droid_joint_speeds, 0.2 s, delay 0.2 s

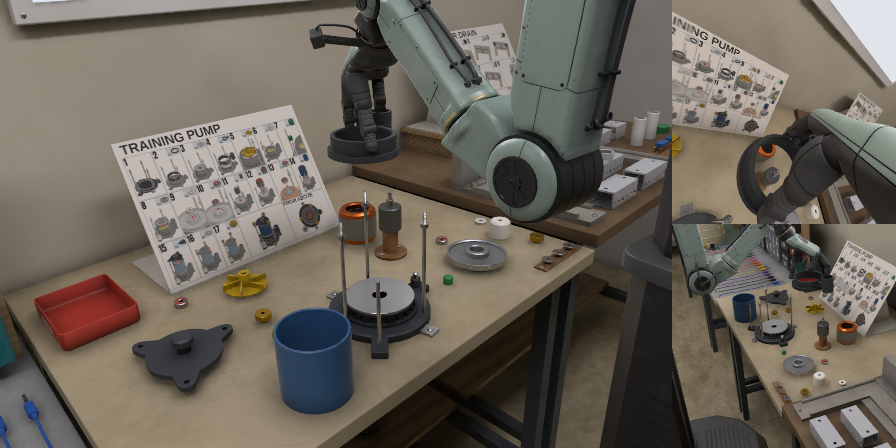R joints -2 -2 134 -17 -98 18, 501 -31 276, -2 -3 -100, 91 -41 -1, 109, tips 19 -7 149, 31 120 150, 8 121 150, -13 51 67. Torso joints 820. Base. Camera -263 509 516, 78 -48 -40, -55 -84 -6

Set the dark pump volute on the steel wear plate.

[0.00, 0.02, -0.04, 0.00, 0.01, 0.00, 0.19, 0.000, 0.000, 0.000, 0.000, 0.000, 0.000, 0.000, 0.000, 0.000, 0.000, 0.000, 0.000, 0.000, -0.200, 0.000, 0.01]
